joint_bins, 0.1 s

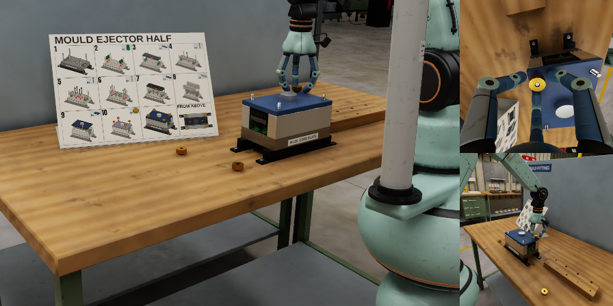R joints 9 19 108 1 49 -150, 453 -74 1047, 0 0 -100, -77 64 0, 39, tips 0 -27 146, 24 14 147, -24 14 147. Torso joints 318. Base. Camera -540 973 1380, 72 -60 -35, -63 -78 4

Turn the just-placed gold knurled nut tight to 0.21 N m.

128 128 128 128 128 119 70 128 128 128 128 128 128 128 128 128 128 128 128 128
